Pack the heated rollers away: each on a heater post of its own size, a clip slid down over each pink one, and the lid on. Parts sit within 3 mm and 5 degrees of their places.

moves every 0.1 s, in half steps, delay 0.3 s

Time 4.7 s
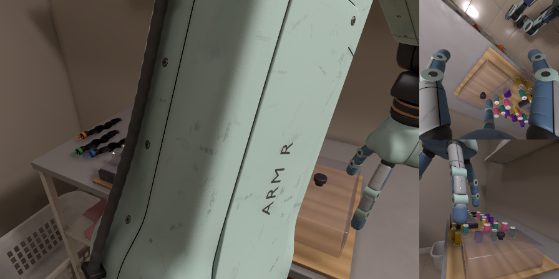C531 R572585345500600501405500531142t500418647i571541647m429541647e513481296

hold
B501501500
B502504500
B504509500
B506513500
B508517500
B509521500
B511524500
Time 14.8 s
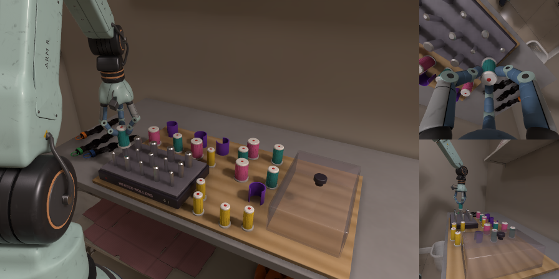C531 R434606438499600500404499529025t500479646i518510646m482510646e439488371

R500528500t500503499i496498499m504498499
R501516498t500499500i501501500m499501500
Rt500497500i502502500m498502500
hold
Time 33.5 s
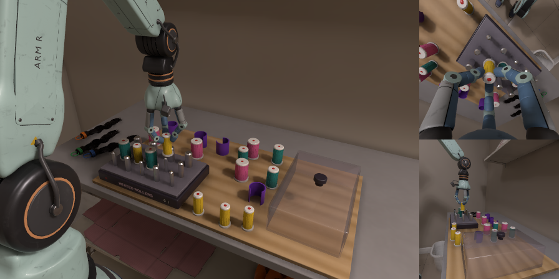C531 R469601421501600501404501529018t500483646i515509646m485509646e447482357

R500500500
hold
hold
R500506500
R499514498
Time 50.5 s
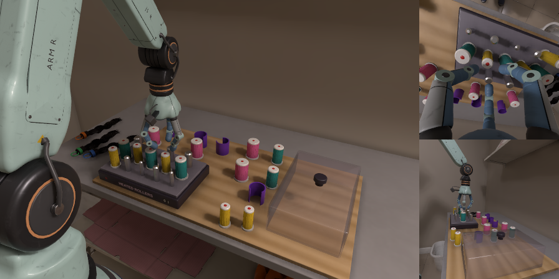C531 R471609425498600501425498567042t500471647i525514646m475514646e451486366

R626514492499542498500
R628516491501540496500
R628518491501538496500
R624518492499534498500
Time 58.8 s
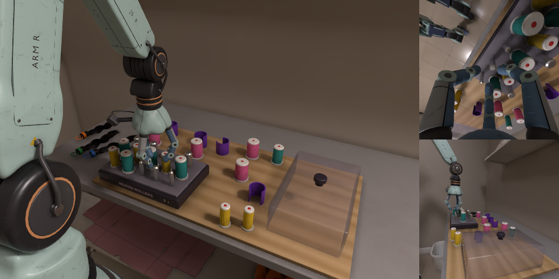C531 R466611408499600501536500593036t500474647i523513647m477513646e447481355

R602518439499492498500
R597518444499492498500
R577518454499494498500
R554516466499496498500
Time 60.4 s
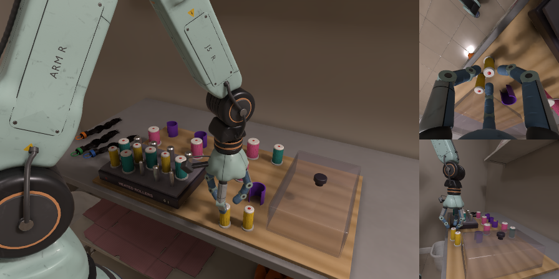C531 R509623383500600501525499597034t500475646i522513646m478513646e469488358

Rm503498501
R500502500t500501499i499499499m502499499
Rt500505498i494497497m507496497
Ri494497497
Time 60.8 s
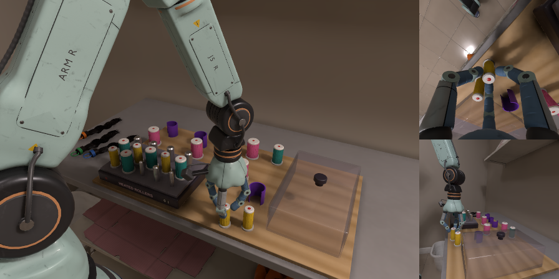C531 R509627383500600501525499597025t500480647i518511647m482510647e471490360

Rt500506498i494497498
R500496500t500508497i491495496m510494495
R498476501
R494454505500502500500t500507497
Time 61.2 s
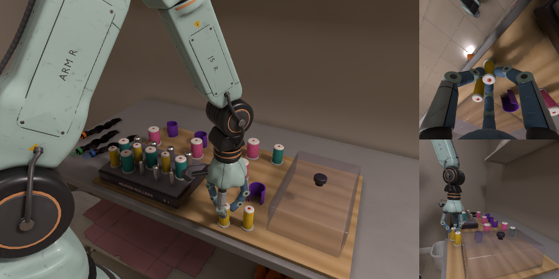C531 R509628383500600501525499597020t500482646i516509646m484509646e471490360

R479434513500506500500t500506497i492496496m508495496
R462418522500510500500t500505498i493496497
R440424534500512500500
R420438549499514502500t500506497i492495496
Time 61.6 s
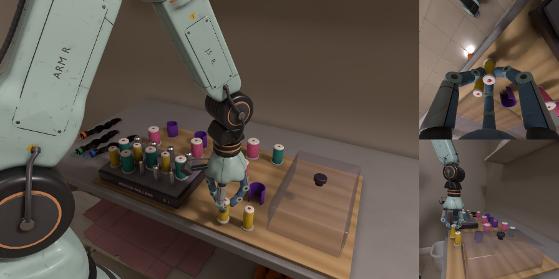C531 R508622383500600501525499597019t500483646i516509646m485509646e468487357

R407456559499516502500t500507497i491495496m510494495
R397472565499518502500
R394484566499518502500
R391490569501516502500
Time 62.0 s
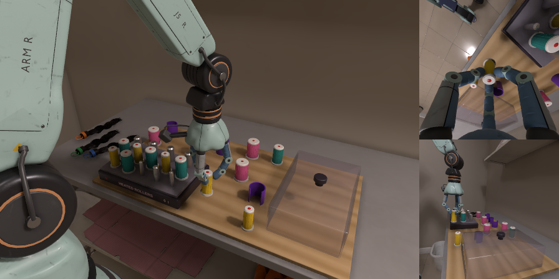C531 R496606390501600501534499594019t500483646i516509646m485509646e452480349

R394496566501514502500
R400500562501514502500
R420502549501510502500
R441504536501506502500
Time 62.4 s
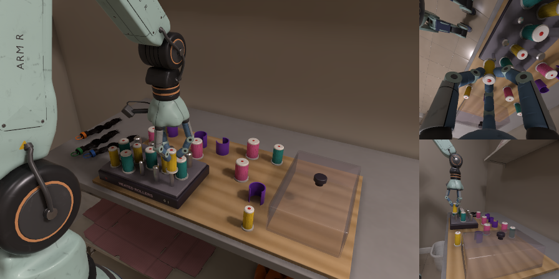C531 R472601405501600500546499589018t500483646i515509646m485509646e445479348

R461506524501504504500
R479506514
R492504506t500506497i492496496m508495496
R498502501t500504498i494497497m506496497
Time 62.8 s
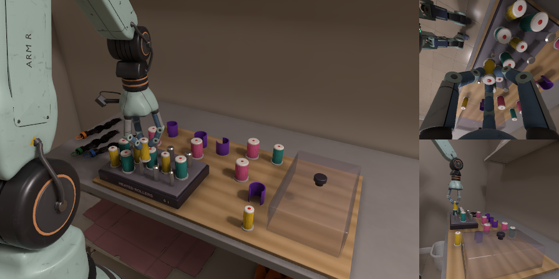C531 R454601415501600500552499585018t500483646i515509646m485509646e443480353

hold
Rt500505498m507496497
Rt500507498i492496497m509495496
R503500497t500507497
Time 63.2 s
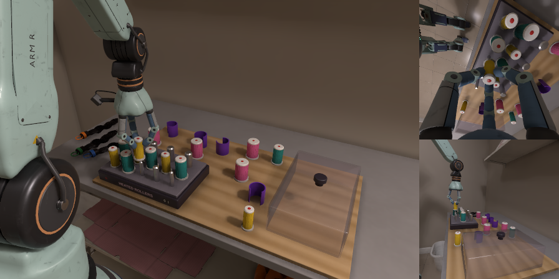C531 R451602417499600500553500585019t500483646i515509645m484509646e443481354

R506502495
R503508497t500506497i493496496m508495496
R500512500501500498500t500504498i494496497m507496497
R500516500
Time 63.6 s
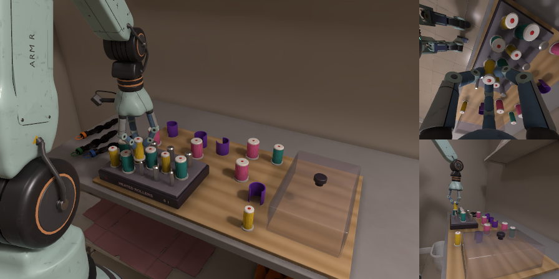C531 R452602417499600500553500585019t500483646i515509646m484509646e443480354

R500520500
R498530501t500505498
R496540501t500506498i493497497m507495496
R498544501
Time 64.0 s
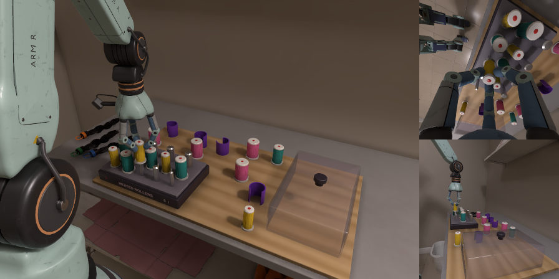C531 R452605416500600501553500585019t500483646i515508646m484509646e443481356

R498540501t500504498i495497497m506496497
R498528499t500501499i498499499m502499499
R500516500t500499500i501500500m499501500
Rt500497500i503501500m497502500
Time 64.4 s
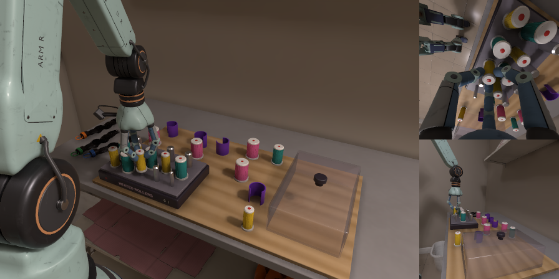C531 R452613417500600501553500585019t500483646i515509646m484508646e444484362

R500500500t500496500i503502500m497502500
hold
Rt500498500m498501500
Rt500499500
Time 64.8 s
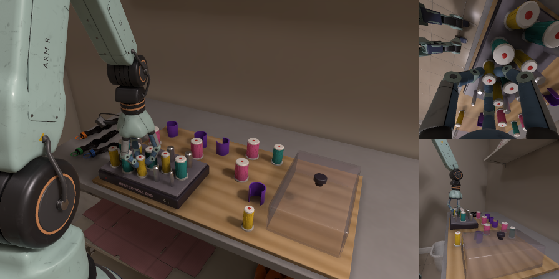C531 R451617417500600501553500585022t500481646i517509646m483509646e444485365

Rt500499500i501501500
R500496500i501501501
R502478501
R508460502
R525456508m500501500
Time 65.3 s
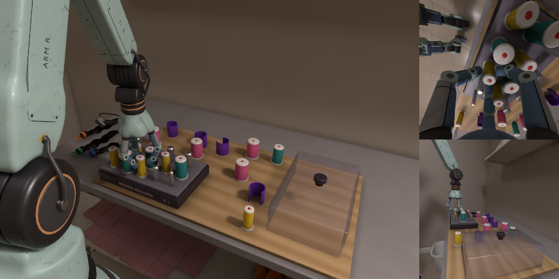C531 R451617417500600501553500585029t500478646i519511646m480511646e444485365

R548464515500498500500t500498500i502501500m498502500
R578484526
R601502533500498500500t500496500i503502500m496502500
R612510536500496500500
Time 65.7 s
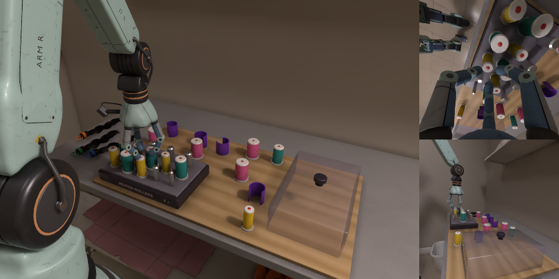C531 R455609418500600501553499585030t500477646i520512647m480511646e444483360

R618510538t500495500i504502500m496502500
R618510538501496498500t500497500
R619510536i502501500
R616510537501496498500
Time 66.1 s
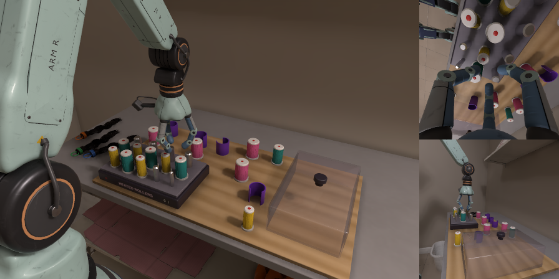C531 R478609425499600501551500586037t500473646i523513647m477513646e451486366

R616510537501496498500
R618510538501496498500
R620510539501496498500
R616510537
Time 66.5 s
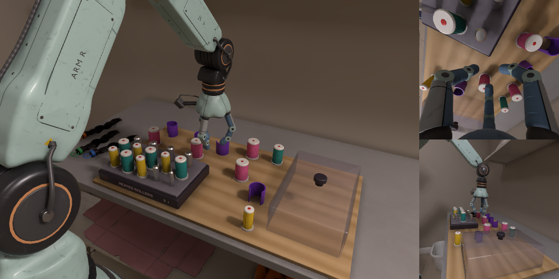C531 R504611434499600501548500588042t500471646i525514647m474515646e464495374

R618510538501498496500
R614512537501496496500
R602516535501496498500
R584520527
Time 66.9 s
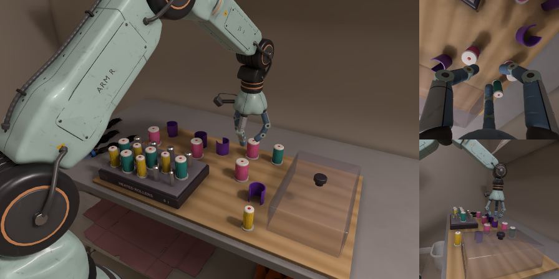C531 R530612442499600501546500589042t500471646i525514647m474515646e478509382

R561520521
R534518512
R513516506
R503510503
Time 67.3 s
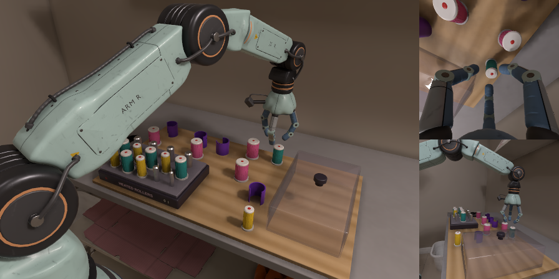C531 R550616449499600500544500590042t500471646i525514647m474515646e492529388

hold
R500500500
hold
R500502500
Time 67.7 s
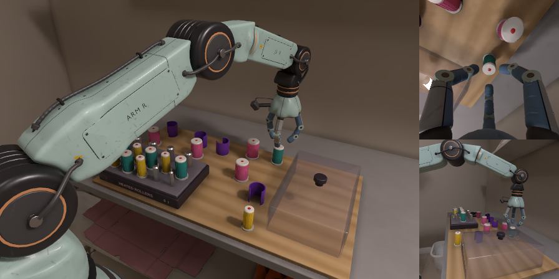C531 R553618450500600501544499590042t500471646i525514647m474515646e495536389

R499510502
R499522502i499500500
R499532502t500504499i495497498m504497499
R500538500t500504500i497498500m503498500
R500526500t500503499i496498499m504498499
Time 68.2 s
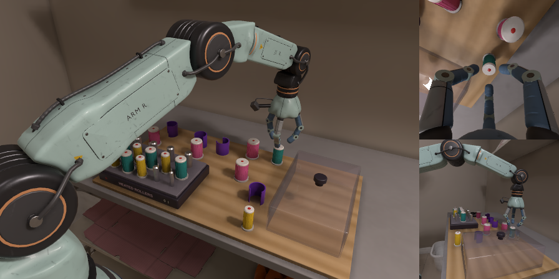C531 R553619450500600501544499590042t500471646i525514647m474515646e495536389

R500514500t500503501i498499501m502499501
R500506500t500503501i497498501m503499501
R500504500t500503501i497498501m503499501
Rt500501500i499499500m501499500
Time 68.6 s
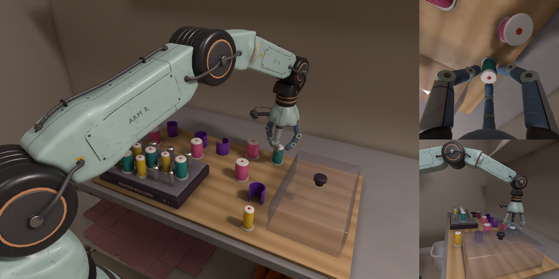C531 R553626450500600501544499590035t500474646i522513646m477513646e496539390

Rt500506498i493496497m507496497
Rt500510496i488493494m511493495
Rt500506498i493496497m506496497
R498496499t500506498i492495497m507496497
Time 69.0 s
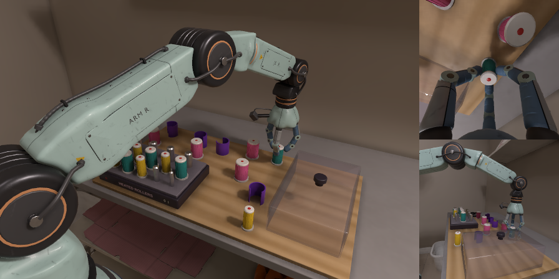C531 R553627450500600501544499590030t500477647i520511647m480512647e496540390

R491480495t500507497i491495496m508495496
R478462491
R450448479
R424442469m508496497
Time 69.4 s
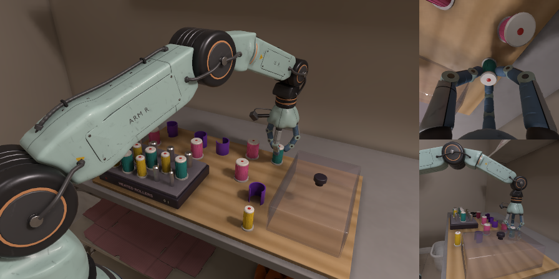C531 R553627450500600501544499590026t500478646i518510646m482510646e496539390

R403446460t500508497i490493495m510495496
R394452455t500509496i488492494m511494495
R391458452t500510496m512493494
R389462452
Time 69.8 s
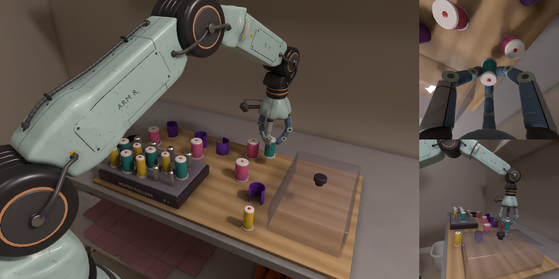C531 R543617446500600501544499590026t500479646i518511646m482510646e488522386

R387466453m511494495
R387466453
R389468452
R391470452
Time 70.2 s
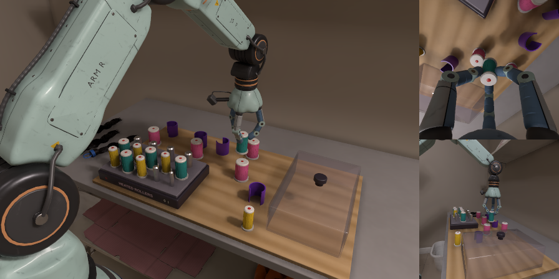C531 R520608436501600502544498590025t500479646i518510646m482510646e472501377

R387472453
R385474452
R391484454
R398496458
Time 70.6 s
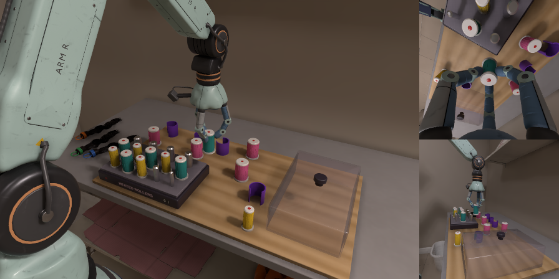C531 R495601425501600502544498590025t500479646i518510646m482510646e457487365

R418510467
R446522477
R472524489
R489518497499498502500
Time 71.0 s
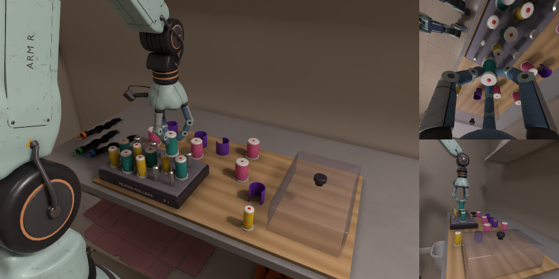C531 R471597415501600501544498590025t500479646i518510646m482511646e446480352

R496510499
hold
hold
R500508500
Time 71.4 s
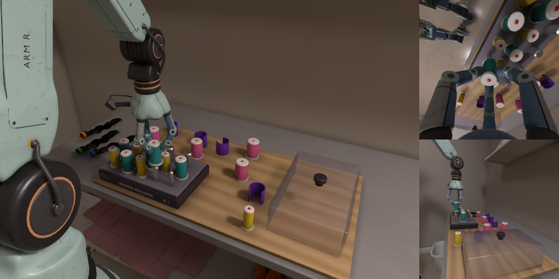C531 R463602411500600501544499590025t500479646i518510646m482511646e444480351

R501514498499500502500
R501518498
R500520500
R499530502
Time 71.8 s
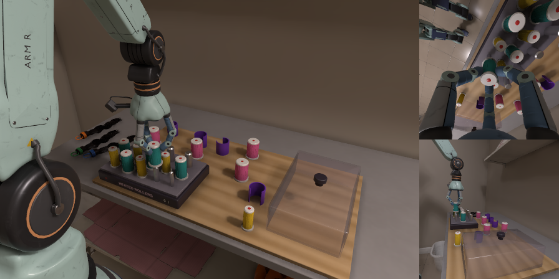C531 R463603411500600501544499590025t500479646i518510646m482511646e444480352

R499540502
R499544502
R499542502t500507497i492494496m508495496
R500528500t500502499i497498499m503498499
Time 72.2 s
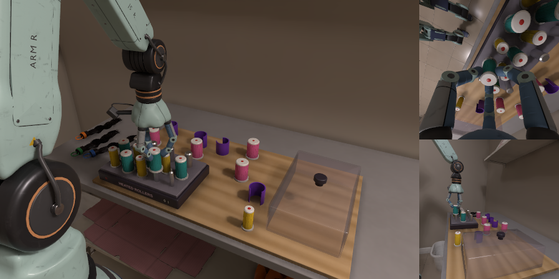C531 R463608411499600501544500590025t500479646i518510646m482511646e446481356

R500514500t500499500i501501500m499501500
Rt500497500i503502500m497502500
Rt500497500m497502500
hold
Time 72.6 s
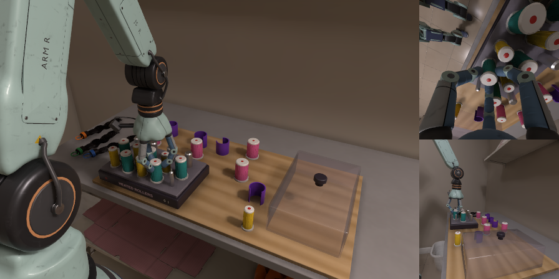C531 R463617412499600500544500590026t500479646i518510646m482510646e448484362

Ri502501500
Rt500499500m499501500
Rt500499500m499501500
R500496500m499501501
R501478498t500499500m499500501
R506460495500498500500
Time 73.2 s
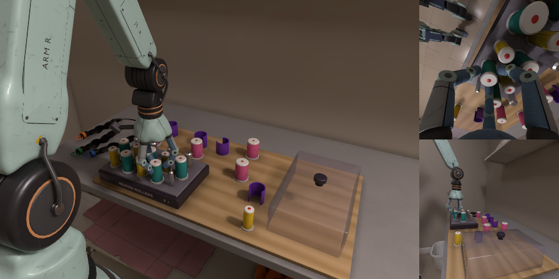C531 R463617412499600501544500590034t500475646i522513646m479513646e448484363

R524460489500494500500
R545470476500488500500
R572490461500484500500
R594508451500480500500i499500500m501499500
